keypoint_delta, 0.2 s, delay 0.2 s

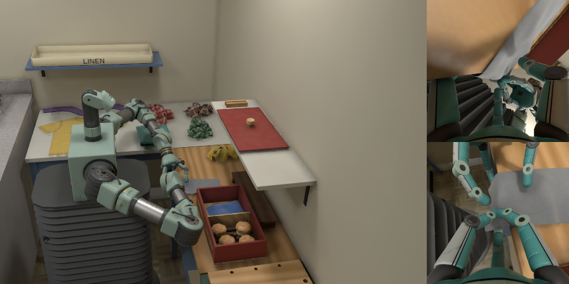R -133 1140 1582, -1 69 72, 87 36 -33, 0, tips 0 -6 148, 7 2 148, -9 7 150. L -126 1147 1645, 35 57 -74, 91 -41 11, 80, tips 0 48 146, 41 -24 146, -41 -24 147. Base. Camera 1156, 2 49 87, 100 -4 0

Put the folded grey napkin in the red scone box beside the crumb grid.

R500500500471488511529512489t500524484i470485475m534479473 L496498499477511498522490504t500487500i490506500m511506500 B500500500
